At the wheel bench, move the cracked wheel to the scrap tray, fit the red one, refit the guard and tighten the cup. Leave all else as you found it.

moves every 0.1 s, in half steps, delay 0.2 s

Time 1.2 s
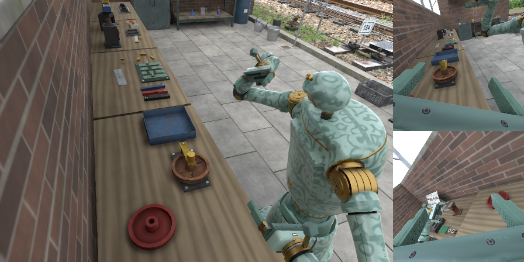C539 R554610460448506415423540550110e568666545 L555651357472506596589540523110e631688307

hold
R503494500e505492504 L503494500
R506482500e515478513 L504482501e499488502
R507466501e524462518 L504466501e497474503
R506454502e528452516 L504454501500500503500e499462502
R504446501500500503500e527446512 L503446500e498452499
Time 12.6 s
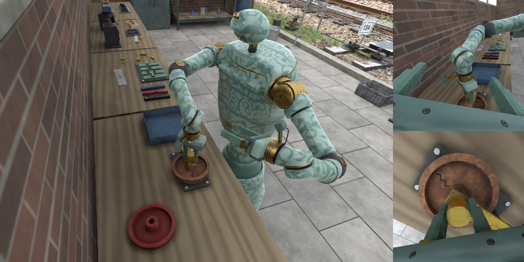C539 R501689438500600499404500528035e484622509 L533622404428506569565539565110e625656401

R502488507501390498500
R502488507501392498500
R502488507500392500500
R501488508500390500500
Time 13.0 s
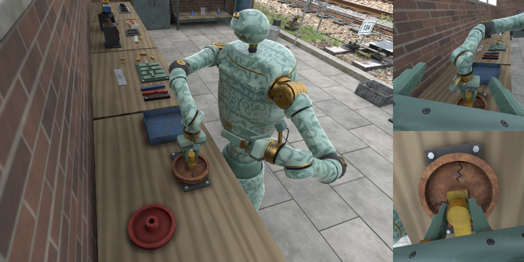C539 R502689438500600499414500449035e485620508 L533622404428506569565539565110e625656401

R499488507500390500500
R500490506500392500500
R500490506500392500500
R500490506500392500500
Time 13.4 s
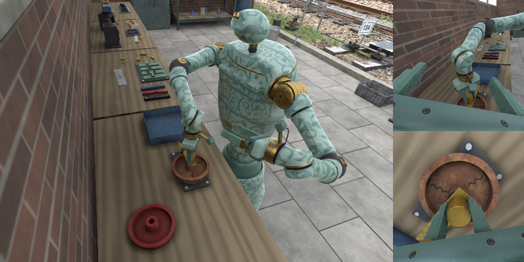C539 R502689438500600500479500402035e485618508 L533622404428506569565539565110e625656401

R499490504500390500500
R499490504500390500500
R500490503500396500500
R500490503500414500500
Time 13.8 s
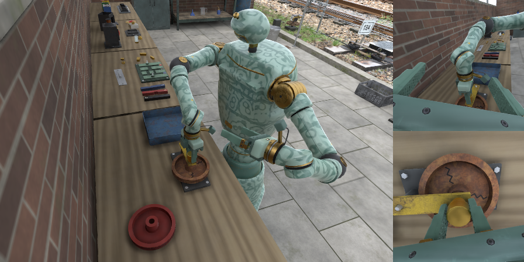C539 R502689439500600500557500418035e486616508 L533622404428506569565539565110e625656401

R500490503500438500500
R500490503500466500500
hold
hold
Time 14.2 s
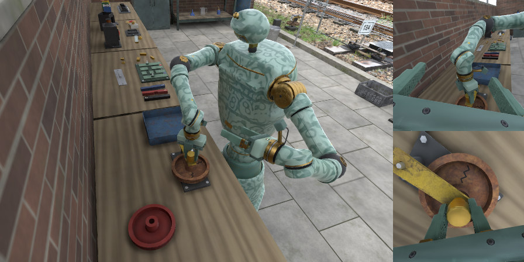C539 R502689439500600500595500469035e486615508 L533622404428506569565539565110e625656401

R500490503500500500512
hold
hold
hold
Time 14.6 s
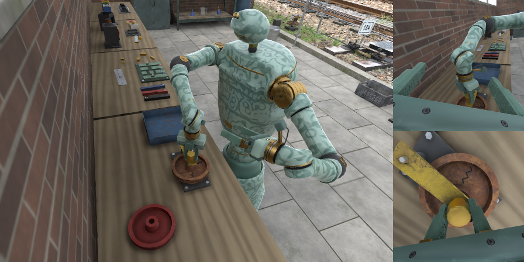C539 R502689439500600500597500474037e486615508 L533622404428506569565539565110e625656401

R502502501501504498500
R502502501500524500500
R502500501500546500500
R502500501500574500500
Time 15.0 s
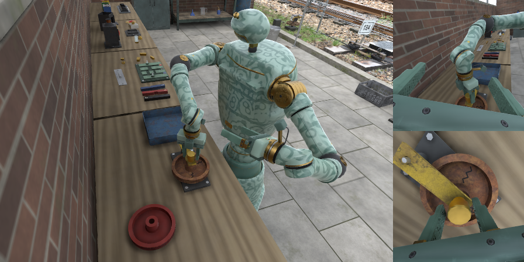C539 R502688439500600500596500473047e486615508 L533622404428507569565539565110e625656401

R502502501500596500500e496510502
R500502500500604500500
R500500500502606501500
R502500501500608503500
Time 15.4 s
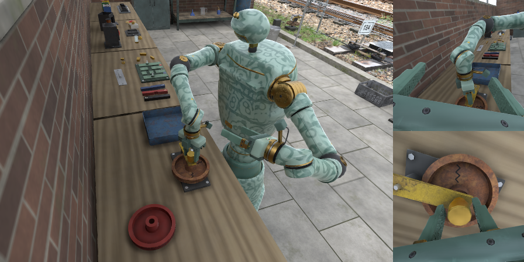C539 R502688439500600500569500428047e486616508 L533622404428506569565540565110e625656401

R502502501499606502500
R500500500500606500500
R500500500500606500500
R502500501499606502500e495514503
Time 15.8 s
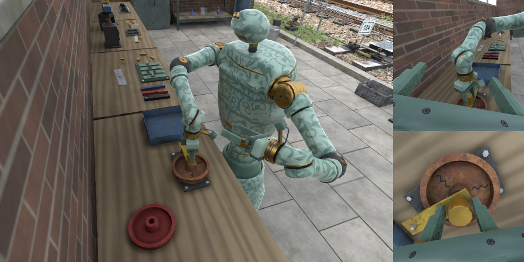C539 R502689439500600500495500400047e486617508 L533622404428506569565540565110e625656401

R502500501499608502500
R502498501500608500500
R499498502500606500500
R499498502500606500500
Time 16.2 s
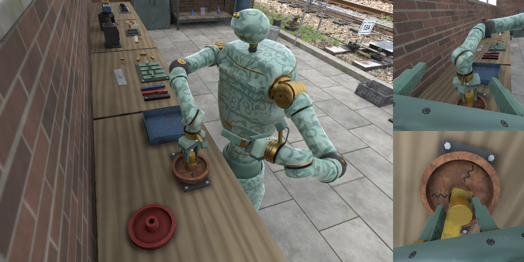C539 R502689439500600500424500435047e485620508 L533622404428507569565540565110e625656401

R502500501500606500500
R502500501502606501500
R500498500502606501500
R500498500499606502500
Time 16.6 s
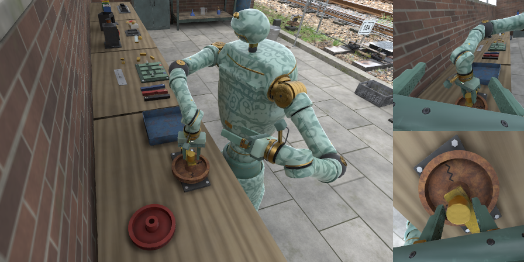C539 R502689439500600500401500511047e484621509 L533622404428507569565540565110e625656401

R502500501499606502500
R502500501500606500500
R500500500500606500500e499518502
R500498500502608501500
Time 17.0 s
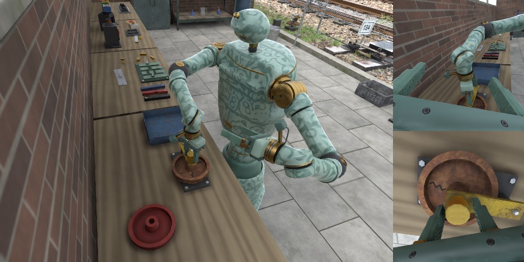C539 R502689439500600500440500580047e484623509 L533622404428507569565540565110e625656401

R502498501502608501500
R502498501500606500500
R502500501499606502500
R500500500499606502500
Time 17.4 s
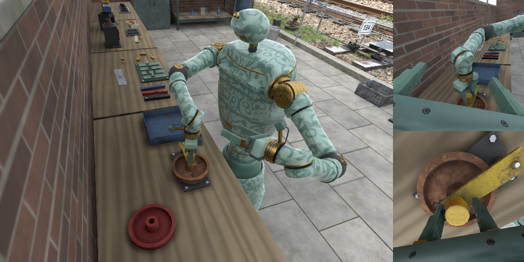C539 R502689439500600500517500599047e484626509 L533622404428507569565540565110e625656401

R500500500500606500500
R502500501500608500500
R502498501500602500500
R499498502500582500500
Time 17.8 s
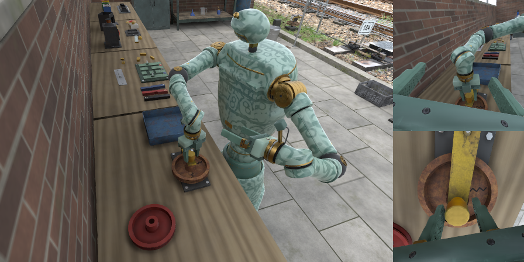C539 R502689439500600500583500556047e484630510 L533622404428506569565540565110e625656401

R499500502500560500500
R500500500500532500500e503512500
R502498501500510500500
hold
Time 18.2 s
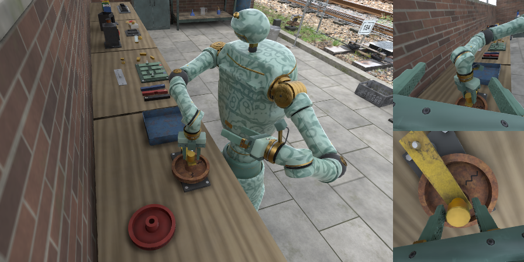C539 R502689439500600500600500496047e484633510 L533622404428507569565540565110e625656401

hold
R500500500500500500460
R500500500500500500460
R502500501500500500462
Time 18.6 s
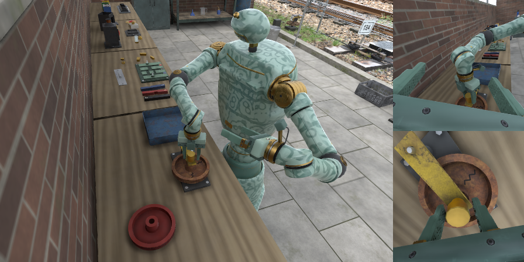C539 R502689439500600500600500491047e484634510 L533622404428507569565540565110e625656401

hold
R503498503500496500500
R503498503500476500500
R503498503500454500500
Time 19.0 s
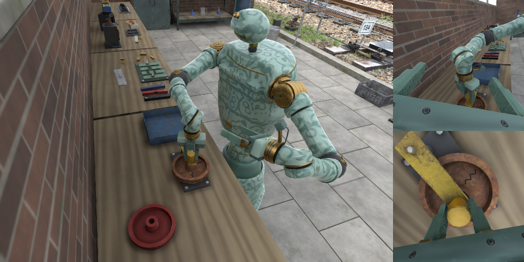C539 R501689439500600500600500491035e484633510 L533622404428507569565539565110e625656401

R503496503500426500500
R504496501500402500500
R504494501501394498500
R504494501501392498500
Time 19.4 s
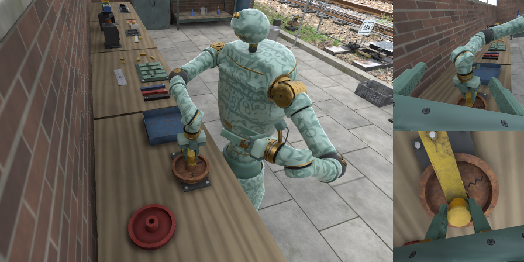C539 R501689439500600500594500533035e484632510 L533622404428506569565539565110e625656401

R506494502501392498500
R506492502501390498500
R506492502501390498500
R505490504501392498500
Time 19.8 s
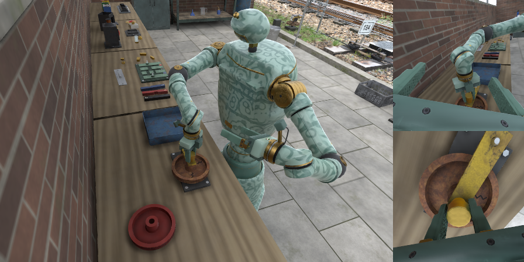C539 R501689439500600500541501591035e484628510 L533622404428506569565539565110e625656401

R506490505501392498500
R506488505501392498500
R506488505501392498500
R506488505501392498500e501488498
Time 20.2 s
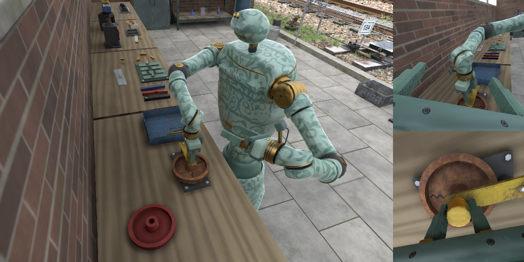C539 R501689438500600499461501592035e484624509 L533622404428506569565539565110e625656401

R505488507501392498500e500488500
R505488507501392498500e501486498
R505488507503392500500
R504488508501392498500
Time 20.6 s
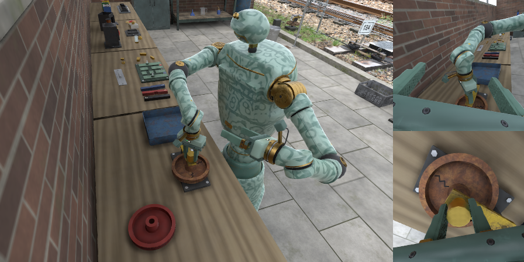C539 R501689438500600499407500536035e484622509 L533622404428506569565539565110e625656401

R504490508501392498500
R502490507500392500500
R502490507501392498500
R501490508501392498500
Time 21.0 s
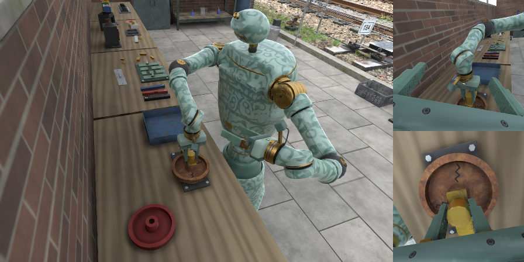C539 R502689438500600499410500456035e485620508 L533622404428506569565539565110e625656401

R501490508500392500500
R499490507500392500500
R500490506501392498500
R500490506500392500500
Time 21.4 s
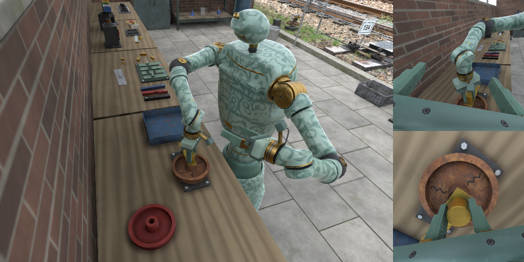C539 R502689438500600499470499405035e485618508 L533622404428506569565539565110e625656401

R499490504500392500500
R499490504500394500500
R499490504500394500500
R499490504500396500500
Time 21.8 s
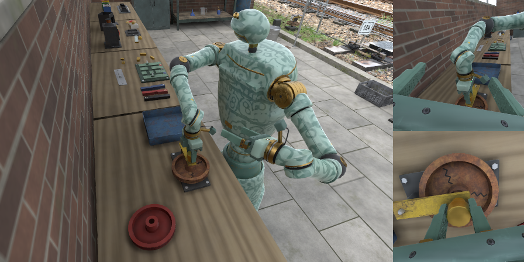C539 R502689439500600500549500413035e486616508 L533622404428506569565539565110e625656401

R500490503500414500500
R500490503500438500500
R500490503500466500500
hold
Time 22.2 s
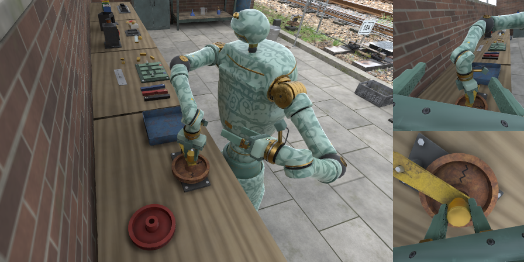C539 R502689439500600500593500464035e486615508 L533622404428506569565539565110e625656401

hold
R500490503500500500512
hold
hold
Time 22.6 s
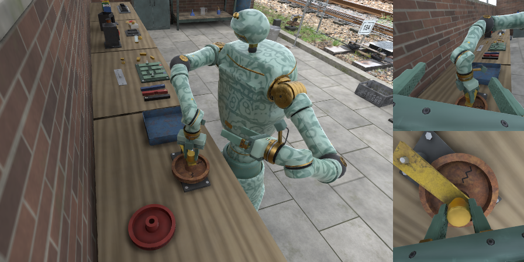C539 R502689439500600500596500473035e486615508 L533622404428506569565539565110e625656401

R502500501
R501500498501504498500
R502500501500522500500
R502500501500546500500
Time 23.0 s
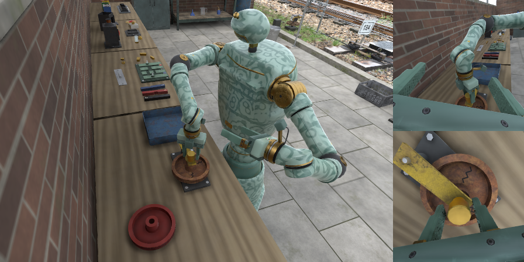C539 R502688439500600500596500473047e486614508 L533622404428507569565539565110e625656401

R502502501500574500500e497512500
R502502501502596501500
R499502502502604501500
R500500500499606502500
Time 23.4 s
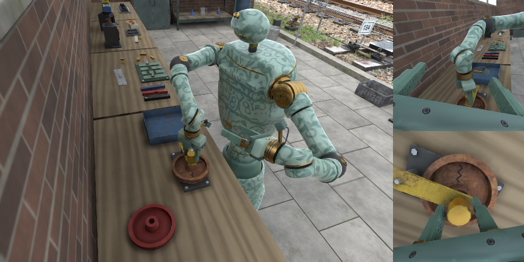C539 R502688439500600500576500435047e486615508 L533622404428506569565540565110e625656401

R500500500499606502500
R502502501500606500500
R502502501500606500500
R502500501499606502500
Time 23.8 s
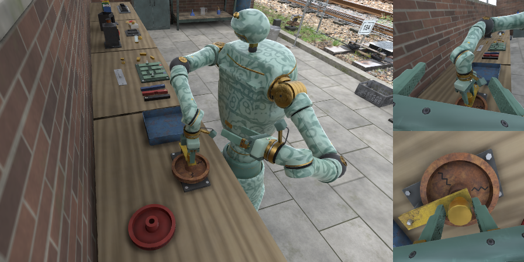C539 R502688439500600500505500400047e486617508 L533622404428507569565540565110e625656401

R502498501499608502500
R499498502500606500500
R499498502500606500500
R500500500500606500500e496514502
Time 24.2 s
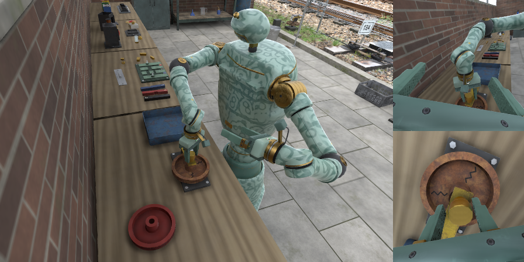C539 R502689439500600500431500428047e485618508 L533622404428506569565540565110e625656401

R500500500500608500500
R502498501502608501500
R502498501502606501500
R502500501499606502500
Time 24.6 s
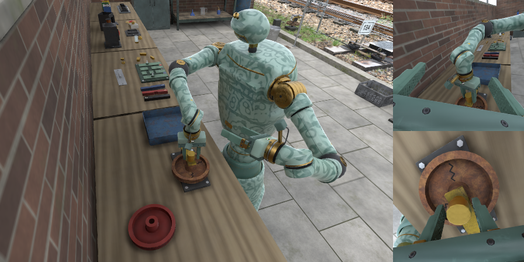C539 R502689439500600500400500501047e484621509 L533622404428506569565539565110e625656400

R500500500499606502500
R500500500500606500500
R502498501500606500500
R502498501502606501500e499518504
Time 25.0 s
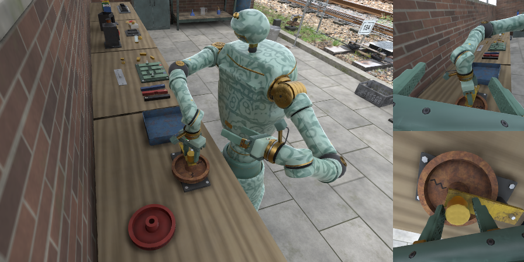C539 R502689439500600500431500573047e484622509 L533622404428507569565540565110e625656400

R502500501502606501500
R500500500499608502500
R500500500499606502500
R500498500500606500500
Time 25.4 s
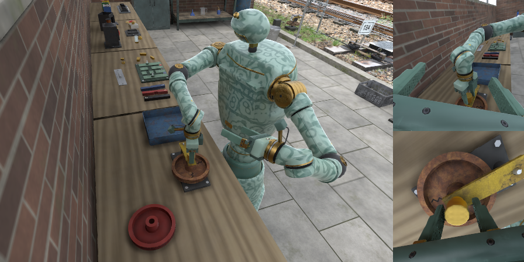C539 R502689439500600500506500600047e484626509 L533622404428507569565540565110e625656401

R502498501500606500500
R502500501500606500500
R500500500500606500500
R499500502500604500500
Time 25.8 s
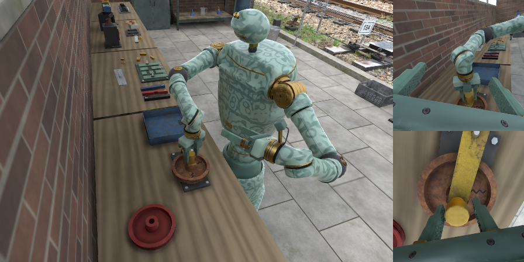C539 R502689439500600500576500565047e484629510 L533622404428506569565540565110e625656401

R502498501500584500500
R502498501500560500500
R500500500502532501500
hold
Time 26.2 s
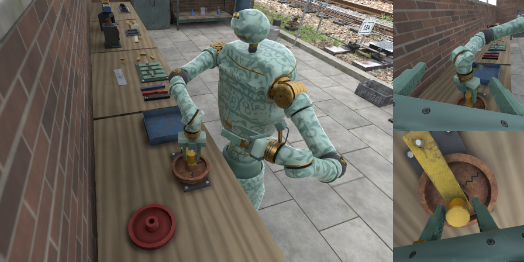C539 R502689439500600500600500501047e484632510 L533622404428506569565540565110e625656401

R502498501
hold
R502498501498500499460
R500500500498500499460
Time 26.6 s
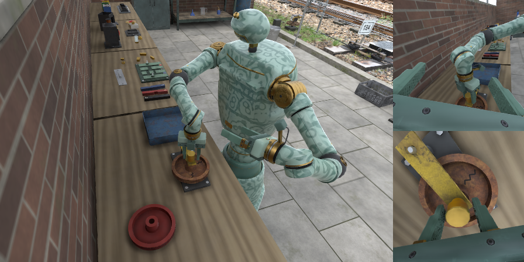C539 R502689439500600501600500492047e484632510 L533622404428506569565540565110e625656401

R500500500500500500460
R503500500500498500490
R502500501500496500490
R502498501500478500490
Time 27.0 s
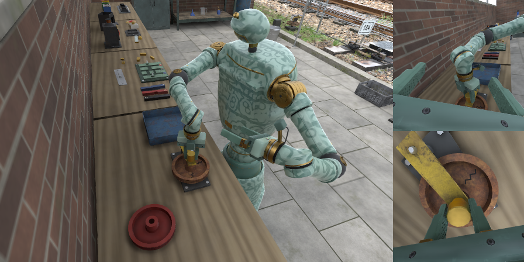C539 R501689439500600500600500491035e484632510 L533622404428507569565540565110e625656401

R502498501500452500500
R504496501500424500500
R504496501500404500500
R504496501500396500500
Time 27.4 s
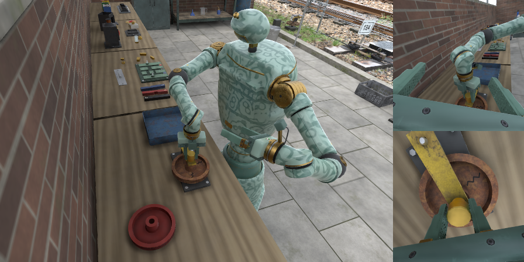C539 R501689439500600500598500517035e484631510 L533622404428507569565539565110e625656401

R504494501500394500500
R506494502501394498500
R506492502501394498500
R506492502501392498500
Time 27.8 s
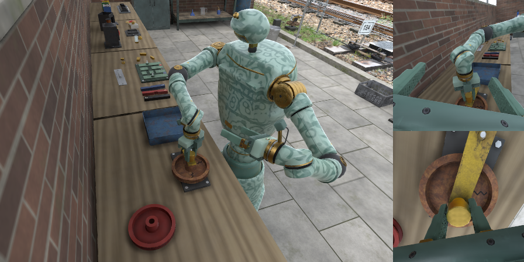C539 R501688439500600500558500582035e484628510 L533622404428507569565539565110e625656401

R507490504501392498500e501488498
R506490505501392498500
R506490505501392498500
R506490505501392498500
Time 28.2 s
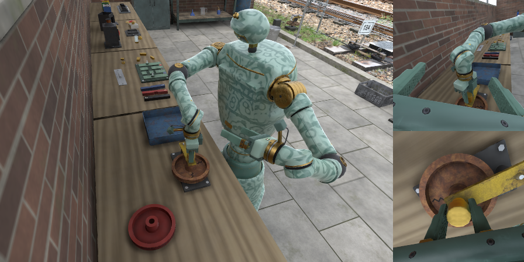C539 R501688438500600499480500598035e484625509 L533622404428506569565539565110e625656401

R506490505501394498500
R505490507501394498500
R505490507501394498500
R504490508503392500500
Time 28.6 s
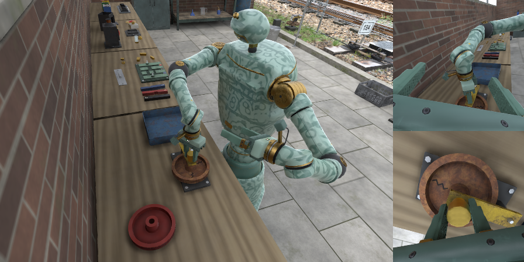C539 R501688438500600499415500552035e484622509 L533622404428506569565539565110e625656401

R504490508503394500500
R504490508503394500500
R504490508503394500500
R501490508503394500500
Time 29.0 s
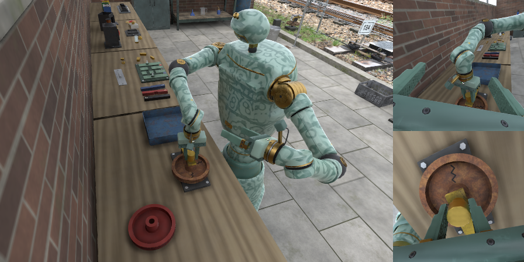C539 R502688438500600499403500474035e485620509 L533622404428506569565539565110e625656401

R501490508503394500500
R501490508503394500500
R499492507503394500500
R499492507500394500500
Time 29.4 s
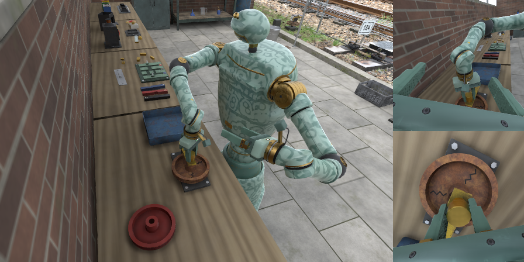C539 R502688438500600499452499412035e485618508 L533622404428506569565539565110e625656401

R499492507500394500500
R499492504502394501500
R499492504500394500500
R499492504500394500500
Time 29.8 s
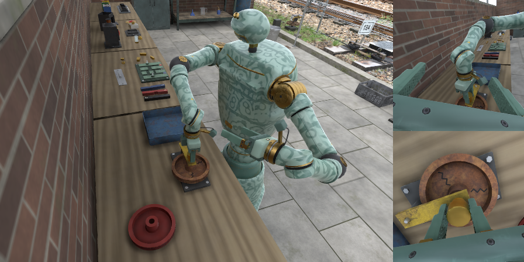C539 R502688439500600500531499405035e486616508 L533622404428506569565539565110e625656401

R499492504500398500500
R500492503500416500500
R500492503500440500500
R500492503500468500500
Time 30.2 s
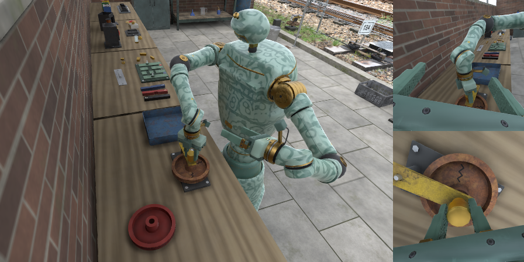C539 R502688439500600500589500454035e486615508 L533622404428506569565539565110e625656401

hold
R502492501500498500500
hold
hold
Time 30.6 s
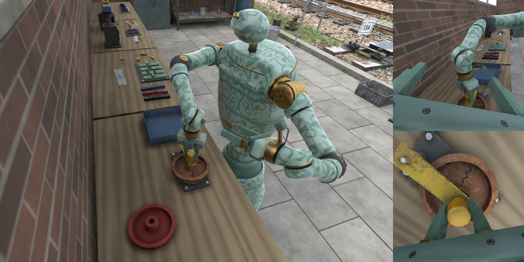C539 R502688439500600500596500473035e486614508 L533622404428506569565539565110e625656401

R502492501500500500512
hold
hold
hold
R499500502500504500500e496508502
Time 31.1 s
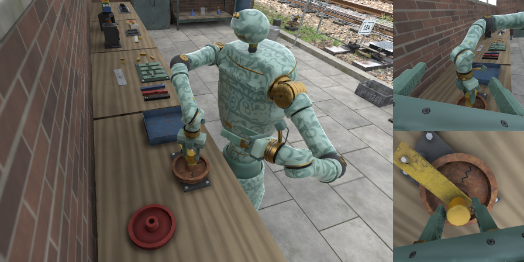C539 R502687439500600500596500474047e486614508 L533622404428506569565540565110e625656401

R500500503500524500500
R502502501500546500500
R502502501502574501500
R502502501500596500500
